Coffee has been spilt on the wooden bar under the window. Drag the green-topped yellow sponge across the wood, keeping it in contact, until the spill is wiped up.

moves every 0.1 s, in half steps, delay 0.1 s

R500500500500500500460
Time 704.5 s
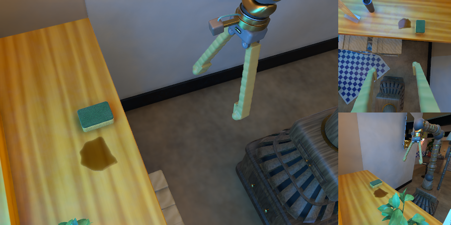C558 R537690382486598490443500582140

R484506502498500502460
R462514507496502506460
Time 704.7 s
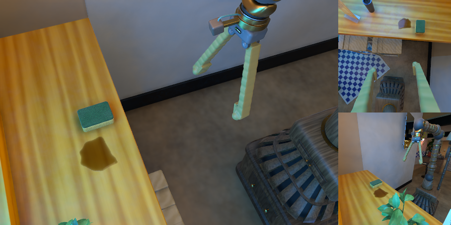C558 R536690383485598490443500582140

R436524512494504510500
R412532515490506514500
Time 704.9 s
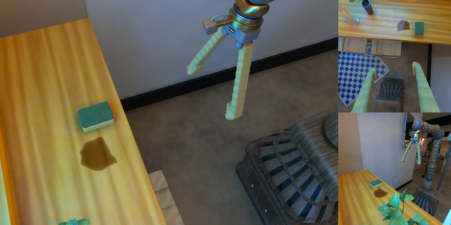C558 R529693384482598488444500583133

R398536515489508518462
R396538517491508520500
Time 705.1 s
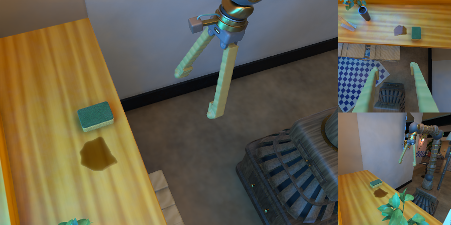C558 R518697385477596484447501585116

R396538517491508520500
R396538517491508520500
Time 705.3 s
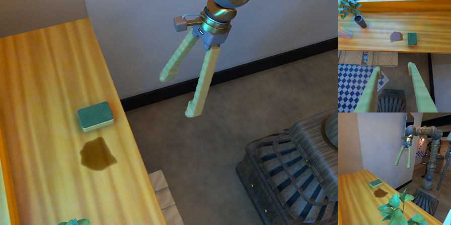C558 R507701387470594481449501586098

R396538517491508520500
R396536517491508520500
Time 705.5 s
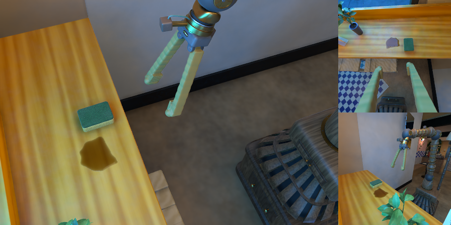C558 R496705389464591479451501587095

R396538517491508520500
R396540517491510522500
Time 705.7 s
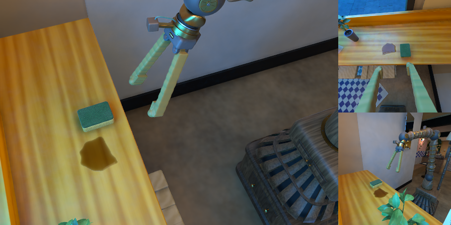C558 R484709391458588477454501589095

R406538515493510520500
R416536515495508518500
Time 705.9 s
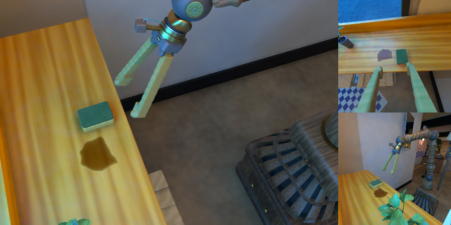C558 R474714393451584476457501590095

R432528512494506514500
R448524508496506512500
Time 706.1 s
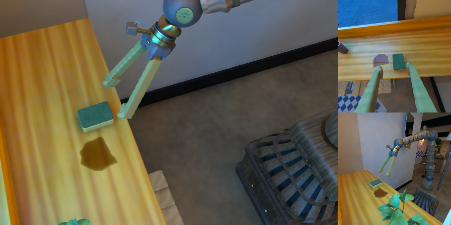C558 R466718394447581475459501591095

R468512505
hold
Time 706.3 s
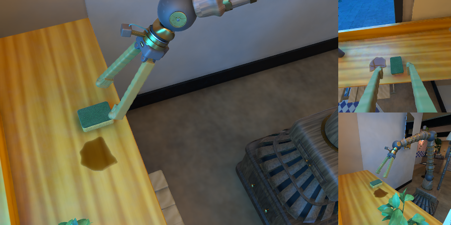C558 R462719395444579476460500592095

hold
hold
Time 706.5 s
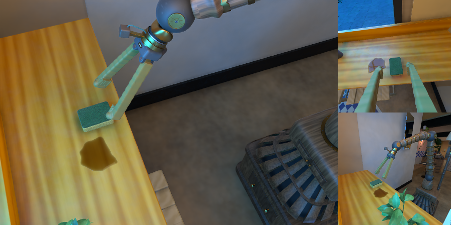C558 R462719395444579476460500592095

hold
hold
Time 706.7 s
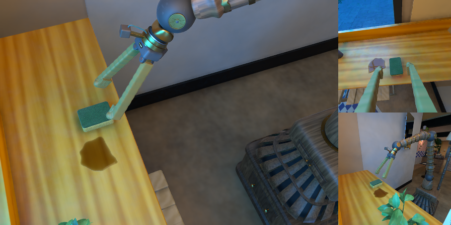C558 R462719395444579476460500592095

R500500498
hold
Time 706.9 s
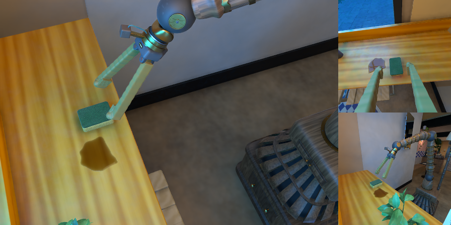C558 R462719395444579476460500592095

hold
R500502500
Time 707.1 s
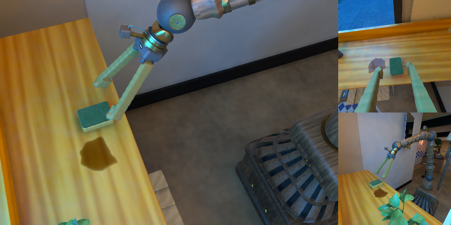C558 R462719394444579476460500592095

R492512498
R484524496
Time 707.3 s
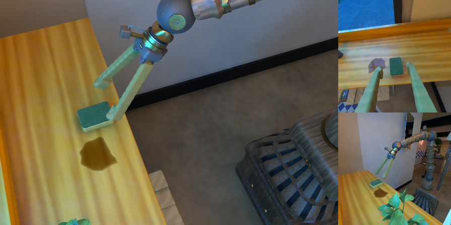C558 R462720394444579476460500592095

R476536495
R474540493
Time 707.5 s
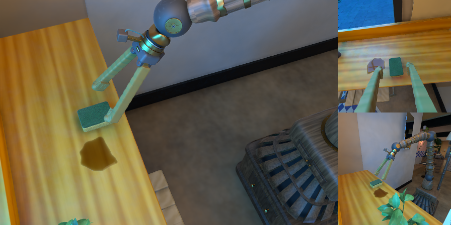C558 R459724394444579476460500592095

R472544491
R472540491
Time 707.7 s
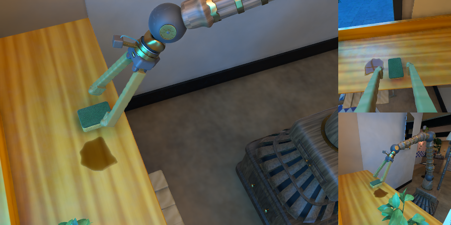C558 R456729393444579476460500592095

R476532491
R482524493498502502460
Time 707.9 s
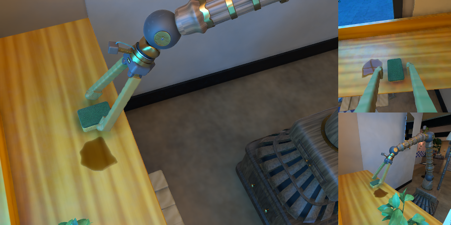C558 R453733392444579476460500592095

R488514496498502502460
R492510498500500500460
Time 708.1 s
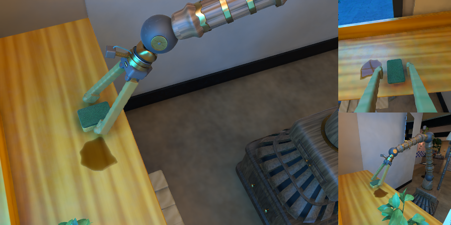C558 R452735391443579476461500592095

R496504498
R498500500500500500460
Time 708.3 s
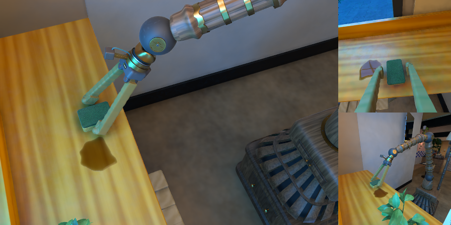C558 R451735391443579476461500592082

R500500500500500502462
R500500500
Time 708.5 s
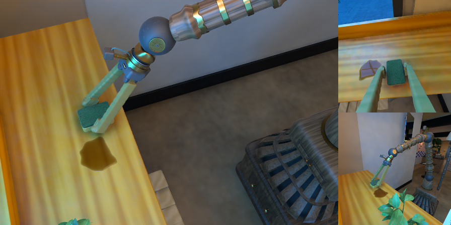C558 R451735391443579476461500592065

R500500500500500500500
R500500500
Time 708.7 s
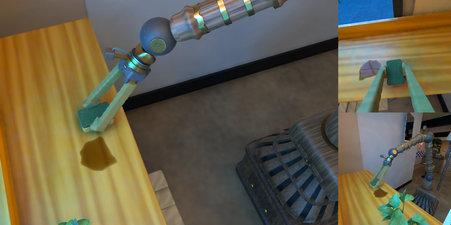C558 R451735391443578476461500592053

hold
hold
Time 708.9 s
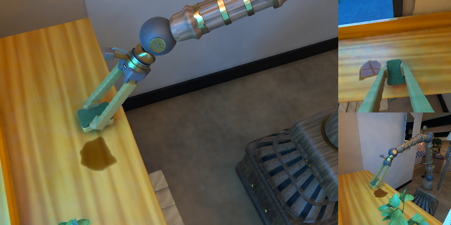C558 R451735391443578476461500592046

hold
R496504486
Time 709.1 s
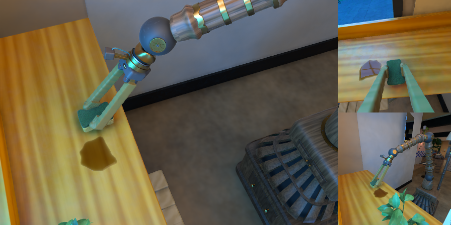C558 R451735391443578476461500592046

R493506470500498500500
R499506452500492500500
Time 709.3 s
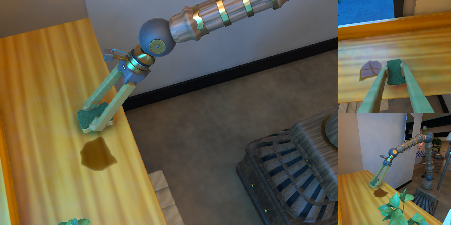C558 R450735388443579476460500592046

R506504442500482500500
R514502440500472500500
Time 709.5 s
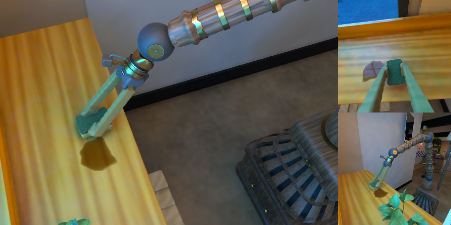C558 R451736382445579473455499589046

R520502443498468500500
R528502443498474500500
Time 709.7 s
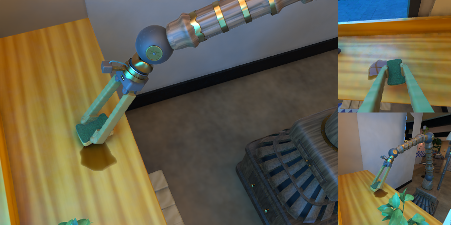C558 R453736376448579467445499584046

R530502441498484500500
R532502439498492498500
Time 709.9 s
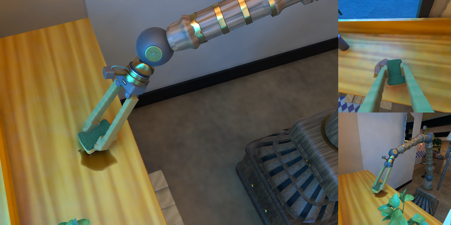C558 R456736370450578463440499580046

R532502439
R532502437
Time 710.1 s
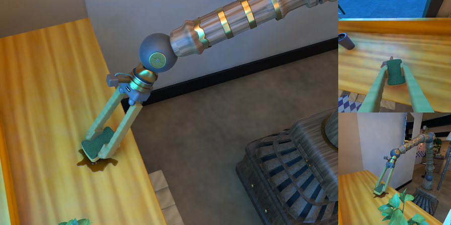C558 R459736364451579463439500580046

R530502437
R520502437
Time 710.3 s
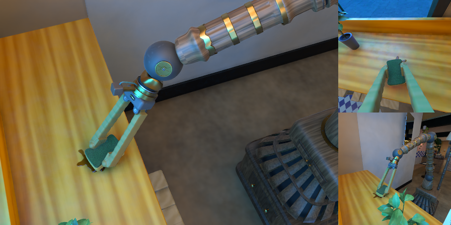C558 R463736358451579463439500580046

R504502438
R479502453
